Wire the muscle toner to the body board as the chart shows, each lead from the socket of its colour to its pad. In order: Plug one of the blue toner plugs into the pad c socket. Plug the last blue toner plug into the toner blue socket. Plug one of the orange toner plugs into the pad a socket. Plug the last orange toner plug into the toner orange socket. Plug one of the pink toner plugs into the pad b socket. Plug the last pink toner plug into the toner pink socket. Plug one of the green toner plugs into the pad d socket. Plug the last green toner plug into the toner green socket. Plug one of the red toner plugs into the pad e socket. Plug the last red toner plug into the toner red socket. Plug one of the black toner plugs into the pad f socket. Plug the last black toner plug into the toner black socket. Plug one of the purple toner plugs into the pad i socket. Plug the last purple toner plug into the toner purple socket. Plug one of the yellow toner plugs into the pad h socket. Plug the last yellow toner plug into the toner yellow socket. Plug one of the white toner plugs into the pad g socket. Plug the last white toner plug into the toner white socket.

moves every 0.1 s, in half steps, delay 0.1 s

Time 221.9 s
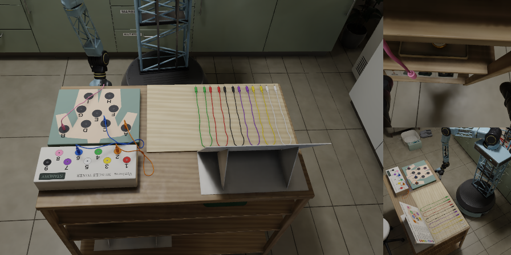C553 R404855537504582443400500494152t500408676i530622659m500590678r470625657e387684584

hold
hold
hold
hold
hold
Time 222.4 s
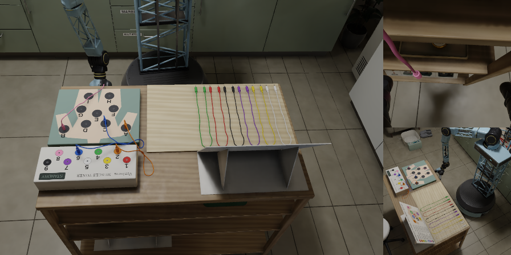C553 R404855537504582443400500494152t500408676i530622659m500590678r470625657e387684584

hold
hold
hold
hold
hold
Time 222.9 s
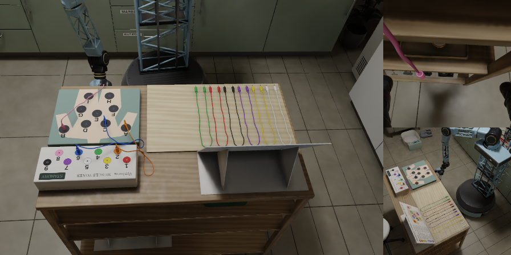C553 R404855537504582443400500494152t500408676i530622659m500590678r470625657e387684584

hold
hold
hold
hold
hold
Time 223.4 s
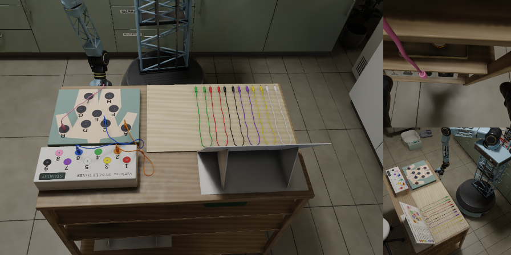C553 R404855537504582443400500494152t500408676i530622659m500590678r470625657e387684584

hold
hold
hold
hold
hold
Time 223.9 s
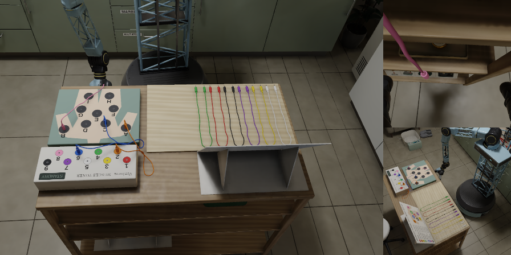C553 R404855537504582443400500494152t500408676i530622659m500590678r470625657e387684584

hold
hold
hold
hold
hold
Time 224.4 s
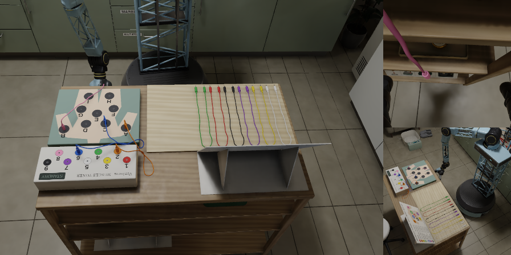C553 R404855537504582443400500494152t500408676i530622659m500590678r470625657e387684584

Rt500503500i500503497m500496500
Rt500507500m500493500
Rt500509500m500490500
Rt500510500i500503497m500490500
Rt500509500m500489500
Rt500508500m500489500
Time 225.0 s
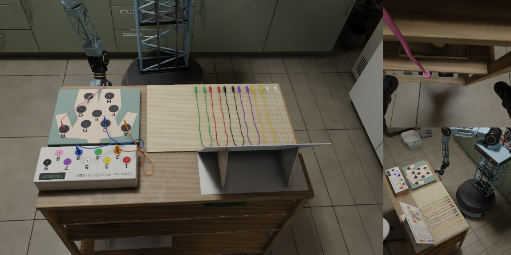C553 R404855537504582443400500494139t500417677i530621660m500579678r470625657e387684584

Rt500507499m500489500
Rt500506499m500489500
Rt500507499m500489500
Rt500507500m500489500
Rt500508500m500488500
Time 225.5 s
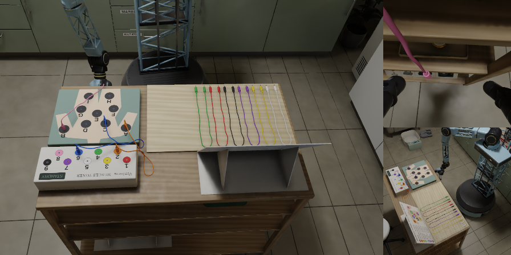C553 R404855537504582443400500494109t500429676i530621661m500561678r470625657e387684584

Rt500509500m500488500
Rt500509500m500488500
Rt500509500m500489500
Rt500509500m500489500
Rt500510500m500488500
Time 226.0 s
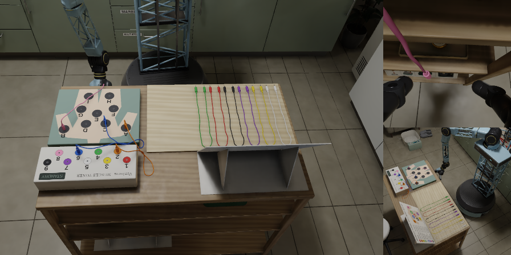C553 R404855537504582443400500494081t500440676i530621661m500544678r470625657e387684584

Rt500510500m500488500
Rt500509500m500488500
Rt500510500m500488500
Rt500511500m500488500
Rt500512500m500494500
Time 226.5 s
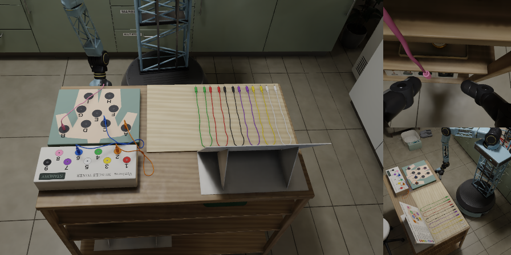C553 R404855537504582443400500494051t500453676i530621661m500527678r470625657e387684584

Rt500512500m500495500
Rt500512500
Rt500513500
Rt500513500
Rt500503499m500495498r500499501
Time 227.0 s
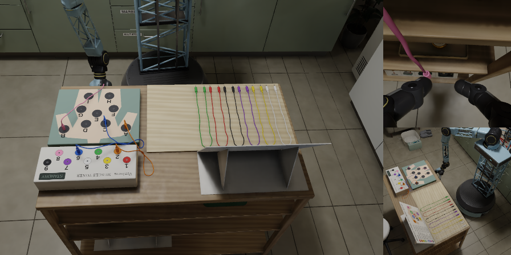C553 R404855537504582443400500494027t500470676i530621661m500521678r470625657e387684584

Rt500507497i500501499m500487495r500496503
Rt500503500i500504496m500501500r500499500
R502500502t500504500i500504496m500499500
R504498501t500506499i500501499m500496499r500496503
R506498501t500501500i500503497m500504501r500502499
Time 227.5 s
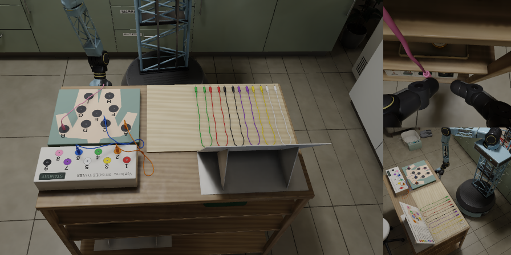C553 R405855537504582443400500494016t500477675i530620661m500516677r470623658e387684584

R507498503i500503497
R507500505i500503497
R505500503t500499501i500503497
R505500503
R507498503
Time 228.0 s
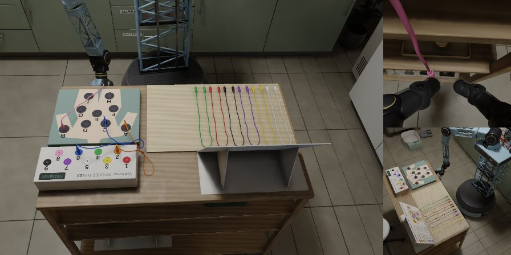C553 R406855538504582443400500494019t500478675i530616664m500520678r470625657e388684584

R507498503
R507498503i500506495
R507500503
R507500503
R507498503i500505496
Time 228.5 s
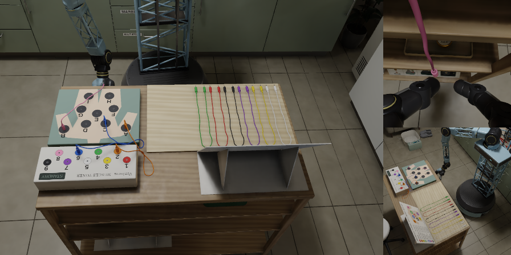C553 R408855538504582443400500494019t500477676i530618663m500520678r470625657e388684583

R507498503i500505496
R505498503498500500500i500505496
R505500503i500504496
R506500501
R506500501
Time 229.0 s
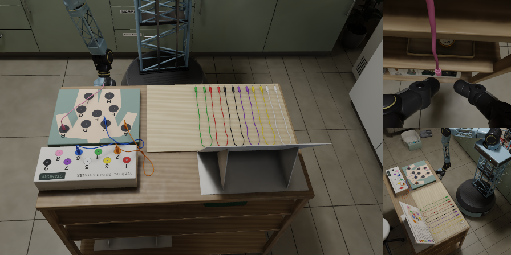C553 R409854539503582442400500494019t500477676i530623659m500520678r470625657e389684583

R504500499498500500500
R504498499
R504498499496500501500
R506500497
R506500499498500498500
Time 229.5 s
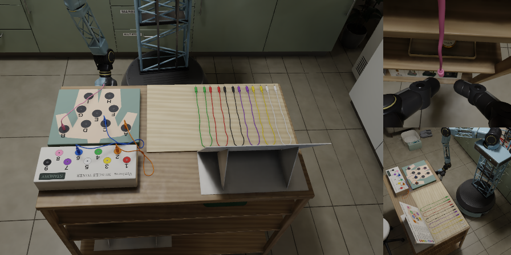C553 R411854539503581441400499494019t500477676i530624657m500520678r470625657e389685583

R504500499498500498500
R504500499498500500500
R506500497498500500500
R506500499496500501500
R504498499
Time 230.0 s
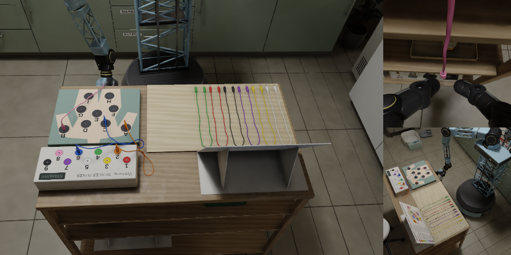C553 R412854538503580440400500494019t500477676i530624657m500520678r470625657e389685583

R504498499498500500500
R506500497498498500500
hold
R504500499496500501500
R504500499
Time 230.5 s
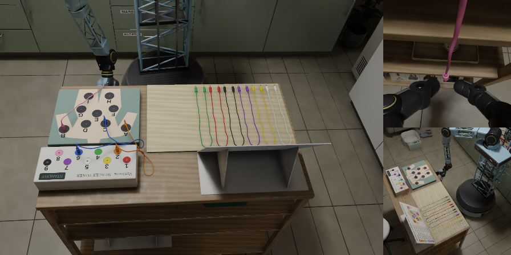C553 R413854538504578438400499493019t500477676i530624657m500520678r470625657e389686583

R506500499498500498500
R506498497498500498500
R504498499496500501500
R504500499
R504500499498500500500
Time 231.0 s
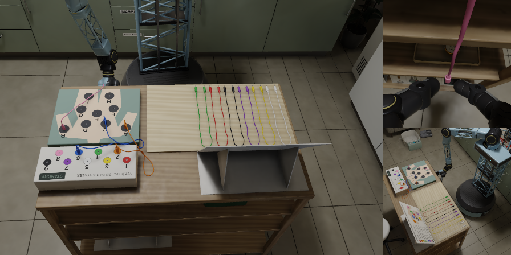C553 R414854538503576435400499493019t500477676i530624657m500520678r470625657e388688584

R504498497498500500500
R504498497498500500500
R504500499
hold
R502500500498500500500
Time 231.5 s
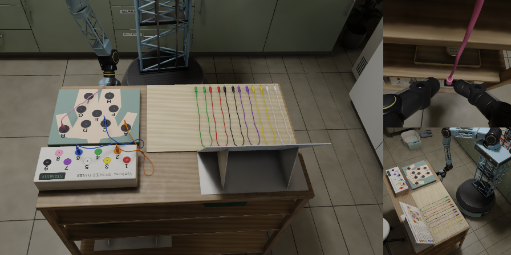C553 R415854537503575434400498493019t500477676i530624657m500520678r470625657e389689584

hold
hold
hold
R499504496
R497508492
R494516487
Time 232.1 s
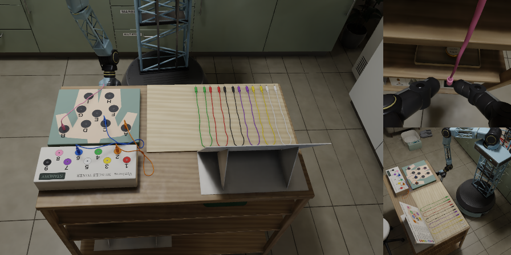C553 R415854537503575434400498493019t500477676i530624657m500520678r470625657e389689585

R493520483502498500500
R495520483
R495516485
R498512490
R499506494
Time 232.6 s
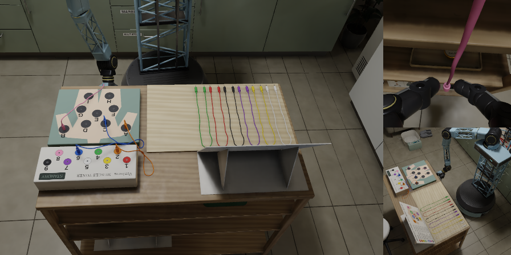C553 R414859532504575434400499492019t500477676i530624657m500520678r470625657e391694584

R499504496
hold
hold
Rt500502500m500499500
Rt500505500m500496500
Rt500505500
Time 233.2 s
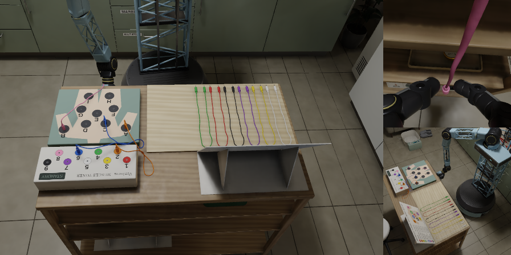C553 R414860532504575434400499492017t500479676i530624657m500519678r470625657e391694584

Rt500505500m500496500
Rt500505500m500496500
Rt500505500m500496500
Rt500505500m500496500
Rt500505500m500496500
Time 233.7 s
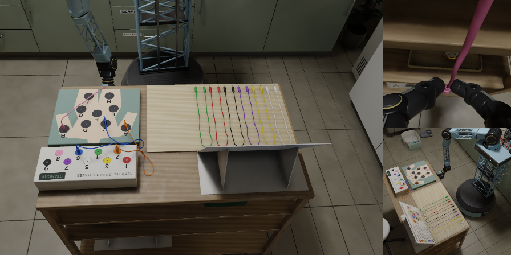C553 R414860532504575434400499493004t500486676i530624657m500513678r470625657e391694584

Rt500501500m500499500
Rt500503499i500498502m500495498r500499501
Rt500507497i500493506m500489496r500495504
Rm500488495r500491508
Rt500508497i500492506
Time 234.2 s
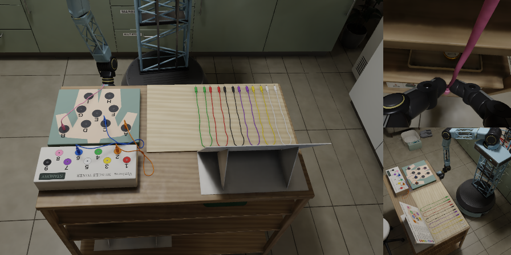C553 R414860532504575434400499493001t500487676i530620661m500512678r470620661e391694584

Ri500492506r500492506
Ri500492506r500492506
Ri500492505r500492506
Ri500492505m500488495r500492505
R500498502t500508497i500492505r500495503
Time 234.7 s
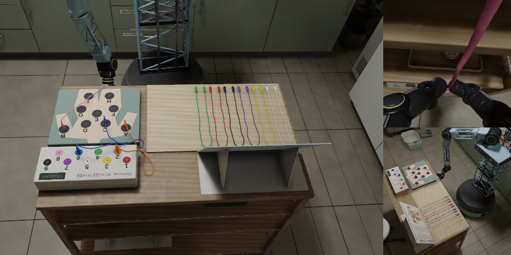C553 R414860532504575434400499493001t500488676i530608669m500512678r470609670e391694584

R501494504i500492505r500498501
R499492508i500492505r500497502
R498486514
R499478520
R498472527
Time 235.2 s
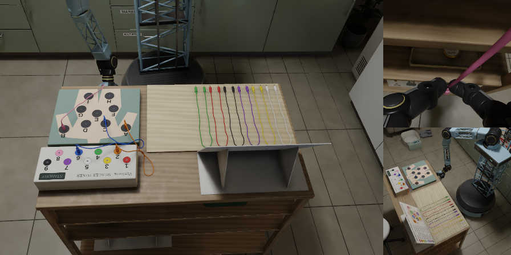C553 R413857535504575434400498493001t500488676i530598675m500512678r470603673e389691585

R497466533
R495456533
R489446532
R482440527500500500500
R475432522e481432507
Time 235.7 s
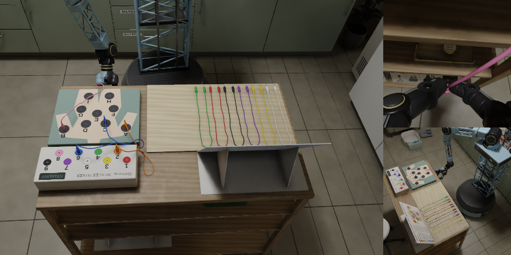C553 R412845543503575434400498493001t500488676i530598676m500512678r470603673e385682587

R470424515
R465418508
R458412501
R457406495
R462406490
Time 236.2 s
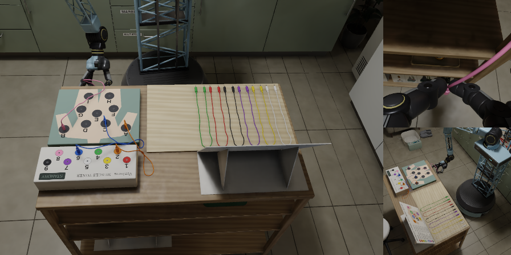C553 R401820546503575434400498493001t500488676i530598676m500512678r470603673e379654592

R467408487
R475410482
R480410479
R488412476
R493414471
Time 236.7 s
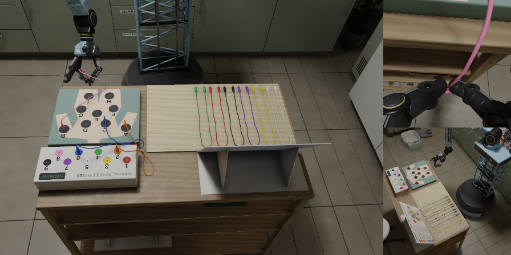C553 R395795541503575434400498493001t500488676i530598676m500512678r470603673e380629596

R500416465
R502416461e531418501
R501414459
R501412455
R500410453
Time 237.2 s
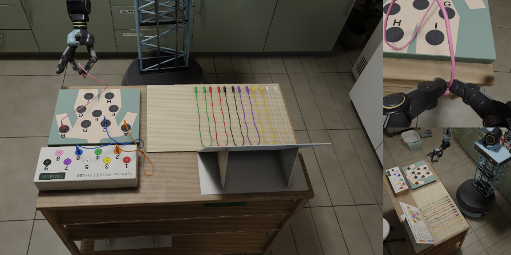C553 R395772530503575435400498493001t500488676i530598676m500512678r470603673e388606598

R500408449
R501410445
R501412441
R498422436
R499434429
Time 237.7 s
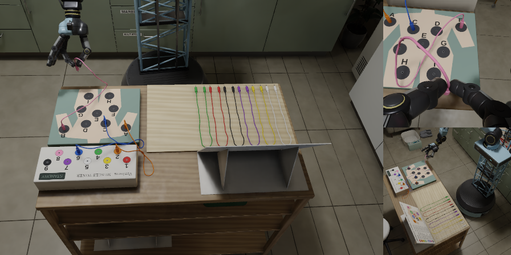C553 R394750517503576435400498493001t500488676i530598676m500512678r470603673e395591602

R500450423498500498500
R498462415496500499500e501502494
R499476407496500499500e497518480
R500486401496498499500e490534475
R499494397496498499500e485546472
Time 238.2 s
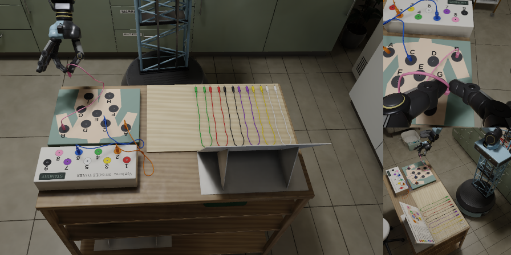C553 R394739491505574433400499492001t500488676i530598676m500512678r470603673e396591600

R499498395495500497500e483556468
R499500393495500497500e482562466
R499502393494500499500e481568469
R499502393494500499500
R499502395496500499500
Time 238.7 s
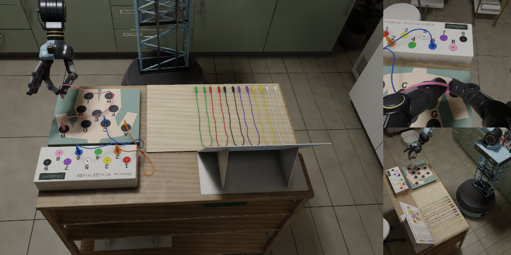C553 R393739461507571430400501491001t500488676i530598676m500512678r470603673e389610594

R499502395496500499500
R501504396494500499500
R501512405494500499500e499592460
R502520415e504594461
R502530427496500499500e512586462
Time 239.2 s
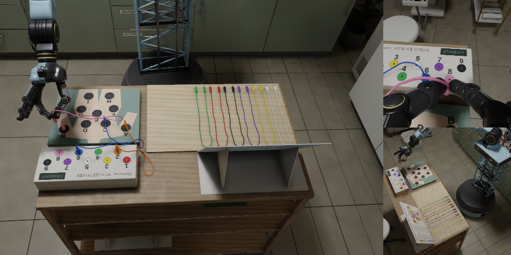C553 R393741434509570429400503491001t500488676i530598676m500512678r470603673e386637585

R502538437e520576460
R502544451496500501500e521566466
R502544465e516560475
R502542477
R501534484
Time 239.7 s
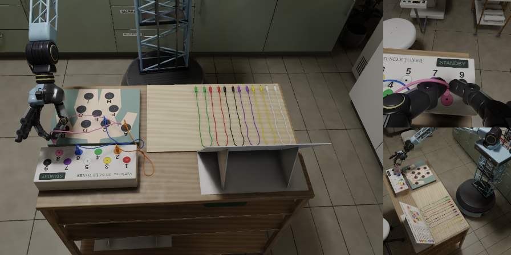C553 R392751423509569428401503490001t500488676i530598676m500512678r470603673e389653578

R502524489
R501518494
hold
hold
hold
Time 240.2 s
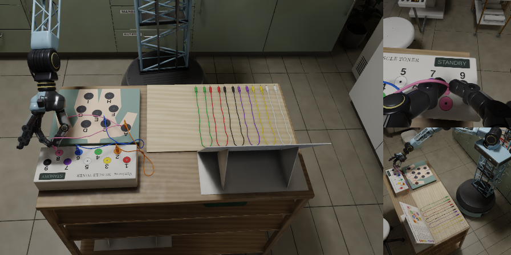C553 R392756420509568427400503491001t500488676i530598676m500512678r470603673e391660576

R502500500
hold
hold
hold
R499506504
R499512508502500500500
